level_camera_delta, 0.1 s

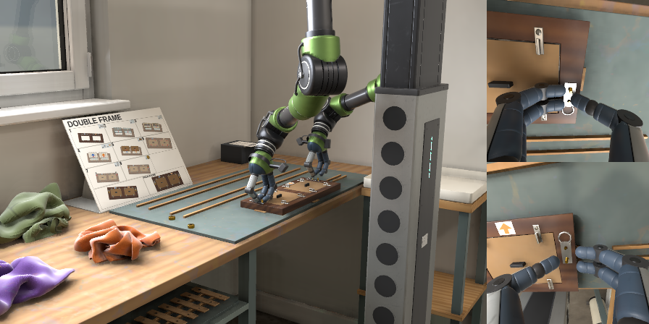R 249 465 1964, -4 100 -6, 58 7 81, 21, tips 0 -20 129, 12 18 130, -12 19 130. L 50 478 1683, -4 100 -5, -60 -7 -80, 6, tips 0 12 129, 12 -11 131, -12 -11 131. Base. Camera 508, 0 21 98, 100 0 0

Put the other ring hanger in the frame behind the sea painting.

R500500500500500500501t500499500i500500500m500500500 L500500500500500500497t500499500i500501500m500501500 B500500500
